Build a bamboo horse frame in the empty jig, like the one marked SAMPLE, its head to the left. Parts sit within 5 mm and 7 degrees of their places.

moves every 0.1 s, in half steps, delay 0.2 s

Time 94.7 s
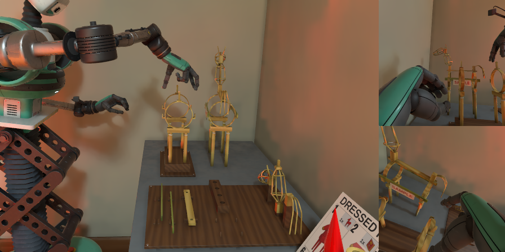C515 R492550559502598521600498503096t515488623i524602626m506606625r490540566l478539560e441510466 L428586613583535456447573458013t515467624i521439625m504439625r488438622l472437609e303563594

R499552434502498502500t500513501i500493499m500489500
R498574422i500492499m500488500
R499578416502496502500i500491500m500488500
R499580416t500504499i500489500m500488500
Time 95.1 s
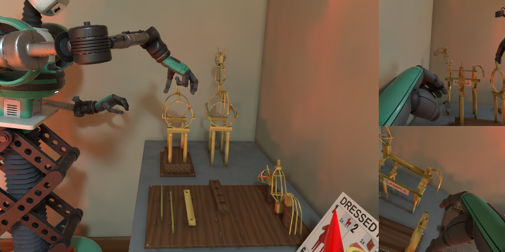C515 R492555551501598521600498503079t515499626i523592626m506594625r490540566l478539560e439512457 L428586613583535456447573458013t515467624i521439625m504439625r488438622l472437609e303563594

R499580416502498500500t500508499i500489500m500488500e457530432
R499580416502498500500t500509500i500489500m500488500e455528438
R499580416502498502500t500509500i500488500m500488500e452526442
R499582416502498502500t500510500i500487500m500487500e452526448
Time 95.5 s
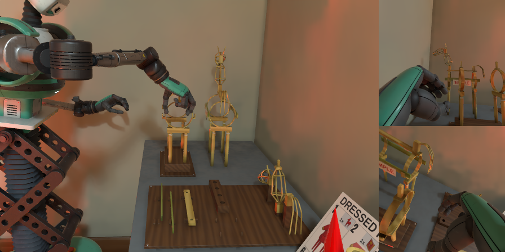C515 R491571534500597522600499505057t515507625i523579626m506579626r490540566l478539560e431519443 L428586613583535456447573458013t515467624i521439625m504439625r488438622l472437609e303563594

R499580416502498500500t500510500i500488500m500492500e452522452
R497580415502498500500t500511500i500493500m500494500e451520456
R499578416502498500500t500512500m500497500e455518462
R499578414502498502500t500504499i500498499m500498499e458514469
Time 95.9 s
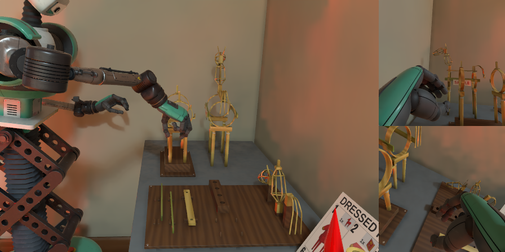C515 R491588516499597524600500507029t515519625i524564626m506564626r490540566l478539560e421525432 L428586613583535456447573458013t515467624i521439625m504439625r488438622l472437609e303563594

R499580414502498502500t500505499i500496499m500496499r500500499l500500499
R499578416502498500500i500499500m500499500r500500501l501500500
R498578418502498500500t500504500i500501500r500500501
R498574420502498500500t500501500i500501500r500500501
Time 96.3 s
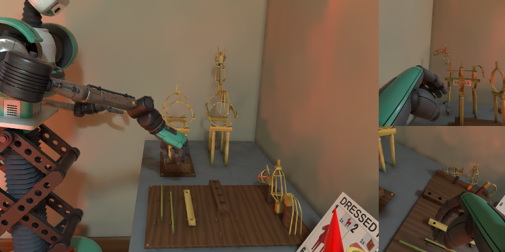C515 R490604499497597525600501509016t515528624i524559625m506560625r490540566l478539559e412528425 L428585613583535456447573458013t515467624i521439625m504439625r488438622l472437609e303563594

R498570424t500504499i500498499m500498499r500500498l500500499
R498562446502500500500t500500501i500501500m500501500r500500499l499500500
R501550468t500504499i500499499m500499499l500500499
R501528488t501507498i499497499m500497499r500500498l500500498
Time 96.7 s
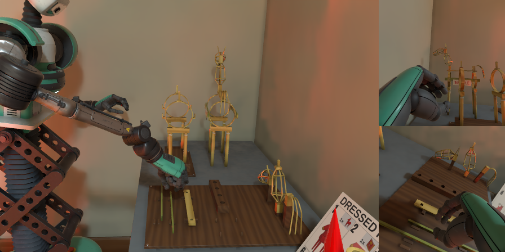C515 R490619483496596527599501510012t515532624i524559625m506559625r490540566l479539559e408531423 L428586613583535456447573458013t515467624i521439625m504439625r488438622l472437609e303563594

R500510496t500501500i500501500m500501500r500500501l501500501
Rt500498501i500502501m500502501r500500501
Ri501503501
R500500500
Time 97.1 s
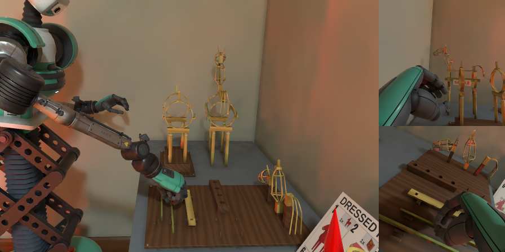C515 R490627479496596528599501510005t516537623i523557624m506558624r490540565l479539558e408533423 L428586613583535456447573458013t515467624i521439625m504439625r488438622l472437609e303563594

R500510502
R502518504500498500500t500499500
R502522502
R500518500
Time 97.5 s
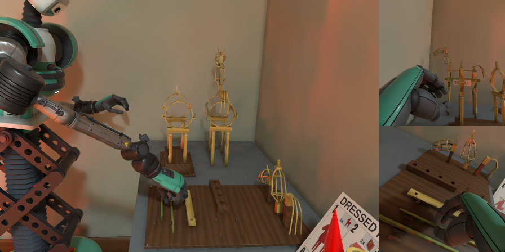C515 R490627479496596528599501510011t515534624i524560625m506560625r490540566l479539560e408533424 L428586613583535456447573458013t515467624i521439625m504439625r488438622l472437609e303563594

R500510500
R500502500
R500500500
hold
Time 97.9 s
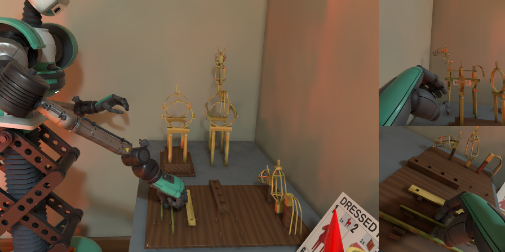C515 R490631479496596528599501511012t515533624i524560625m506560625r490540566l479539560e410535425 L428586613583535456447573458013t515467624i521439625m504439625r488438622l472437609e303563594

Rt500502500i500498500m500497500
Rt500504500i500496500m500495500
Ri500496500m500495500
Rt500504500i500495500m500495500
Rt500504500i500495500m500495500
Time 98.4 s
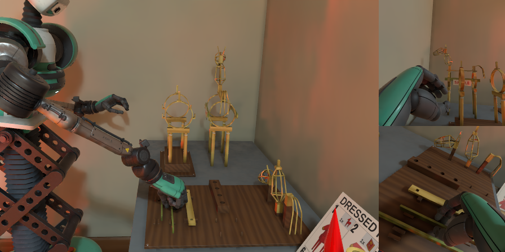C515 R490631479496596528599501511008t515535624i524558625m506557625r490540566l479539560e410535425 L428586613583535456447573458013t515467624i521439625m504439625r488438622l472437609e303563594

Rt500499500i500495500m500500499
Rt500503499i499499499m500498498
Rt500508498i499498499m500496498r500500498l500500498
R500498500t501512496i499498498m500495498r500500497l500500497
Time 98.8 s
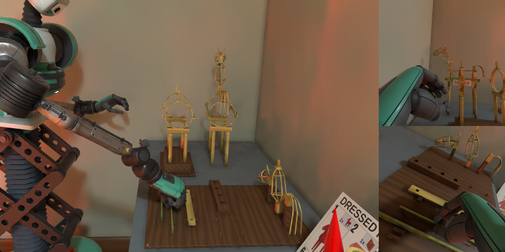C515 R490631479496596528599501511002t515536625i524554626m506554626r490540566l479539560e410535425 L428586613583535456447573458013t515467624i521439625m504439625r488438622l472437609e303563594

R500482500i499496498r500500497e498486496
R500466500i499495498m499494497r500500497l501500497e495478492
R500456500t501509497r500500497
R498460502r500500497l501501498
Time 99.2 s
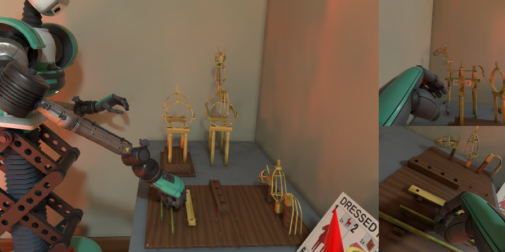C515 R490630479496596528599501511001t515538624i524554625m507554625r490540563l479539557e409534425 L428586613583535456447573458013t515467624i521439625m504439625r488438622l472437609e303563594

R500474502r500500497l500500498
R500490502
R500498500m500494498r500501497l500500498
hold
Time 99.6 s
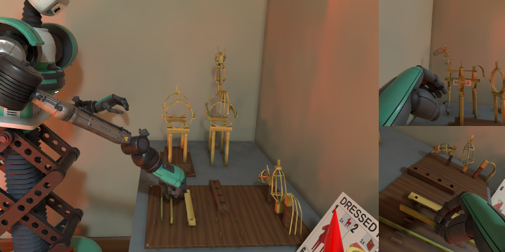C515 R490622479496596527599501511001t515538624i524554625m506554625r490540560l479540554e408531423 L428586613583535456447573458013t515467624i521439625m504439625r488438622l472437609e303563594

Rl501499501
Rl501499501
hold
Rl501499501
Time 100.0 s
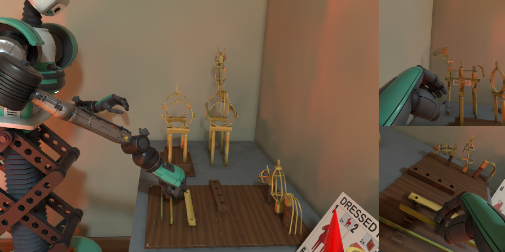C515 R490622479496596527599501511001t516538624i524554625m507553626r491541557l479539553e407530423 L428586613583535456447573458013t515467624i521439625m504439625r488438622l472437609e303563594

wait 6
R500476500
R500450500
R500422500
R498406502
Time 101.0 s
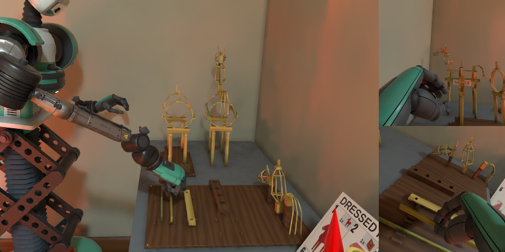C515 R490619479496596528599501511001t516538624i524554625m507553626r491541557l480538554e407530422 L428586613583535456447573458013t515467624i521439625m504439625r488438622l472437609e303563594

R498394502
R498388502
R498386502
R498384504
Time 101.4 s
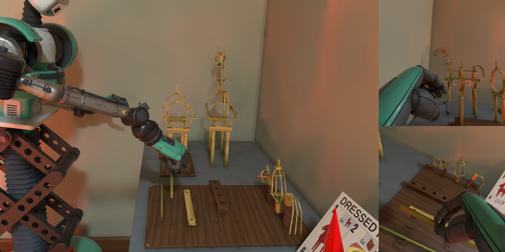C515 R490600479497596527599501511001t516538624i524554625m507553626r491541557l480538554e401525419 L428586613583535456447573458013t515467624i521439625m504439625r488438622l472437609e303563594

R499386512e492472495
R502390524e506474502
R505396542
R505408563
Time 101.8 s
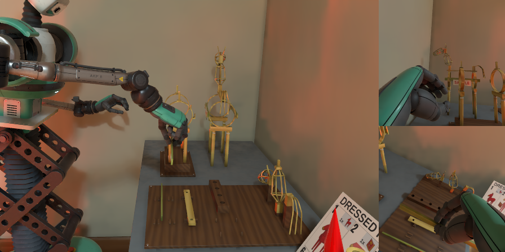C515 R490577481497596527599500511001t516538624i524554625m507553626r491541557l480538554e397520417 L428585613583535456447573458013t515467624i521439625m504439625r488438622l472437609e303563594

R510424583
R513440595498498500500
R514456603498498498500
R513462609e572474552
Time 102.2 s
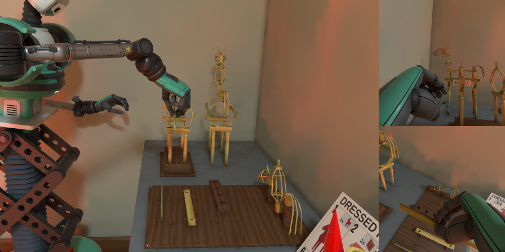C515 R491559494496596527599501511001t516538624i524554625m507553626r491541557l480538554e404516419 L428586613583535456447573458013t515467624i521439625m504439625r488438622l472437609e303563594

R513468611500500498500e572470560
R513468609498500498500
R513468609
R511468609498500498500
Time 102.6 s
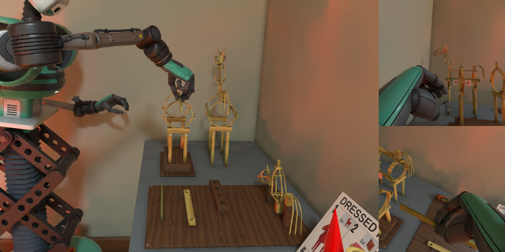C515 R495552516497597526599500511001t516538624i524554625m507553626r491541557l480538554e418511430 L428585613583535456447573458013t515467624i521439625m504439625r488438622l472437609e303563594

R511466609e556474583
R513466609500498496500e549470588
R513468609
R511466609498500496500
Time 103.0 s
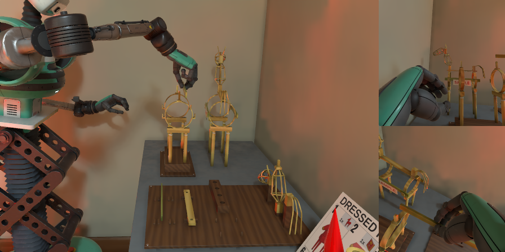C515 R497545538498597524599499512001t516538624i524554625m507553626r491541557l480538554e431506445 L428586613583535456447573458013t515467624i521439625m504439625r488438622l472437609e303563594

R511468609
R511470609
R512478605500498498500e516482602
R512492599500498496500
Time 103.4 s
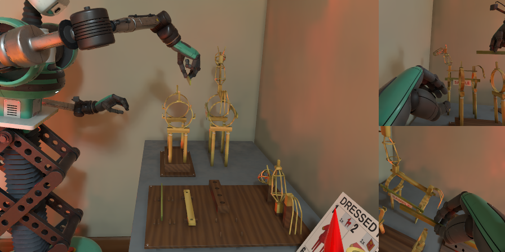C515 R500539561500597523599497512001t516538624i524554625m507553626r491541557l480538554e439501465 L428586613583535456447573458013t515467624i521439625m504439625r488438622l472437609e303563594

R511512585
R508534571500500498500
R508548549
R506556531500500498500
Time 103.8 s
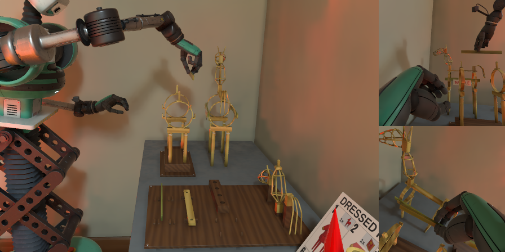C515 R502539580501597523599496513001t516538624i524554625m507553626r491541557l480538554e442500485 L428586613583535456447573458013t515467624i521439625m504439625r488438622l472437609e303563594

R503556514
R502554506e504518504
R502550502
R502546500
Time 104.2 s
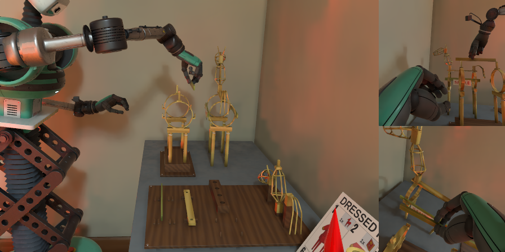C515 R503550586501597523599496513001t516538624i524554625m507553626r491541557l480538554e443505493 L428586613583535456447573458013t515467624i521439625m504439625r488438622l472437609e303563594

R500546500
R500546498
R500546498
R500546498
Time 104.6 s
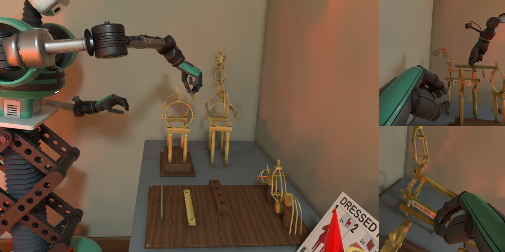C515 R503560587501597523599496513001t516538624i524554625m507553626r491541557l480538554e443509493 L428586613583535456447573458013t515467624i521439625m504439625r488438622l472437609e303563594

R500546500
R500542500e502514506
R500526500500502498500
hold
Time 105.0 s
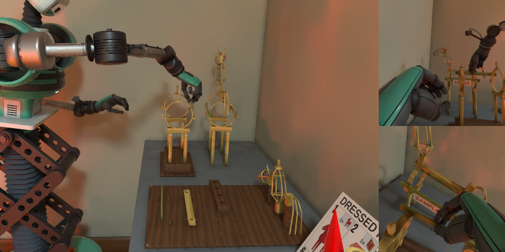C515 R503569586501597523599496513001t516538624i524554625m507553626r491541557l480538554e444514493 L428586613583535456447573458013t515467624i521439625m504439625r488438622l472437609e303563594

hold
hold
hold
R502498500498500502500
R504498498
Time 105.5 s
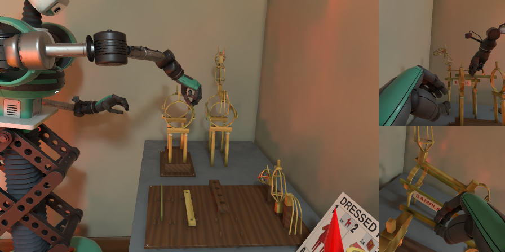C515 R503571586502597523599495513001t516538624i524554625m507553626r491541557l480538554e444514493 L428586613583535456447573458013t515467624i521439625m504439625r488438622l472437609e303563594

hold
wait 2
R500502500
R500506500
R500512500500502498500
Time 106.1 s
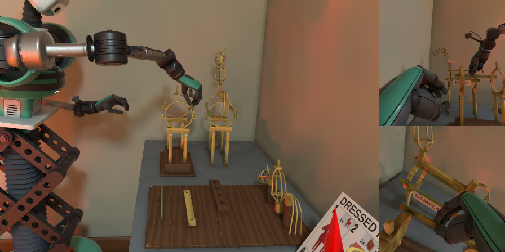C515 R504571586501598522599496513001t516538624i524554625m507553626r491541557l480538554e444514494 L428586613583535456447573458013t515467624i521439625m504439625r488438622l472437609e303563594

R500514500
R500516500500500500500
R500516498
R500512498
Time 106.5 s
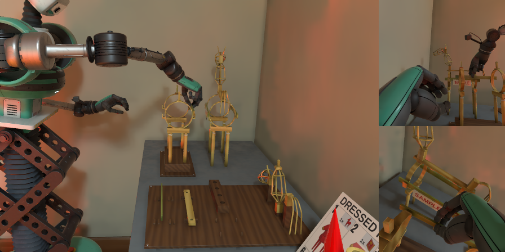C515 R504573586502597522599495512001t516538624i524554625m507553626r491541557l480538554e444515494 L428586613583535456447573458013t515467624i521439625m504439625r488438622l472437609e303563594

hold
hold
hold
hold
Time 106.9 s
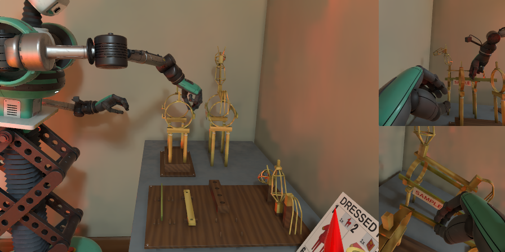C515 R504576586502597522599495512001t516538624i524554625m507553626r491541557l480538554e444517494 L428586613583535456447573458013t515467624i521439625m504439625r488438622l472437609e303563594

R500498500t500505499i499498499m500497499l500500501
R500496500t500499500i500499500m500499500l500500501
Ri500501500m500501500l501500500
R500494500t500499500i500502500m500502500l501500500
R498476500t500499500i500503500m500503500
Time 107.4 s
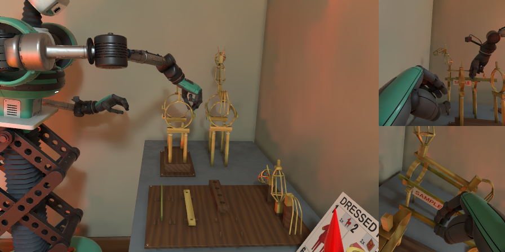C515 R504575586502598522599495512003t516536625i524555625m507554626r491541557l479538555e444516494 L428586613583535456447573458013t515467624i521439625m504439625r488438622l472437609e303563594

R498452500t500498500i500503500m500503500
R498424498t500497500i500503500m500504500r500500501l500500501e498460496
R496406494t500498500i500503500m499504499r500499504l500501503e497452492
R492398477500500498500l500500503e496452472
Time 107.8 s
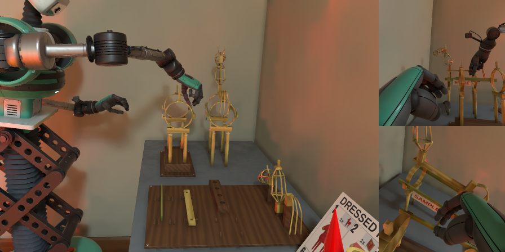C515 R504569586502597522599495512007t515535624i524558625m507557626r491541557l479538554e444514493 L428586613583535456447573458013t515467624i521439625m504439625r488438622l472437609e303563594

R486404455r499500506e496454450
R480430426498500496500l500500502e494460423
R473460404498500494500e490472401
R470492393498500494500r500500502
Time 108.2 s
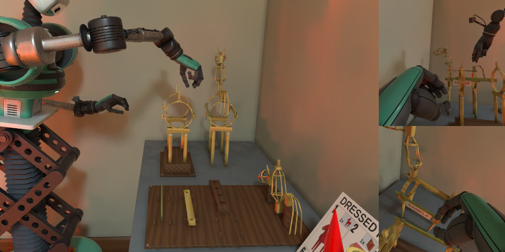C515 R502550580504597522599494512012t515533624i524560625m506561625r490540563l479538557e443505488 L428586613583535456447573458013t515467624i521439625m504439625r488438622l472437609e303563594

R471510389498500494500l500501501
R469524389496500496500
R470524391498500496500e462512393
R470524391498500496500e454510398
